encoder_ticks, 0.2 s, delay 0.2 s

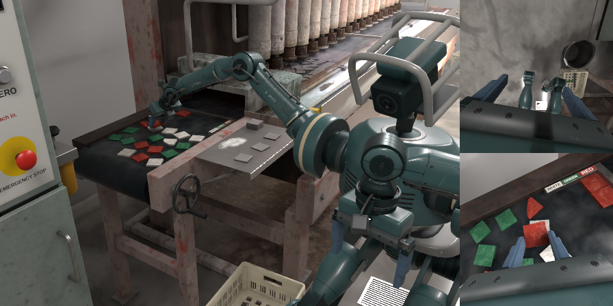R joints -6 129 -69 66 -38 29 38, 157 -881 840, -1 -64 -77, -100 1 0, 47. L joints 129 36 -100 102 -57 97 -115, 395 132 930, 0 0 -100, 0 -100 0, 110. Torso joints 153. Base. Camera 955 395 1433, -61 -66 -44, -73 68 -2
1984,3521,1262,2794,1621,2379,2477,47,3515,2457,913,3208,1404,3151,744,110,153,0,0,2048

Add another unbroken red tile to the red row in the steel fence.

2241,3552,1081,2855,1608,2338,2292,42,3515,2457,913,3208,1404,3151,744,110,153,0,0,2048
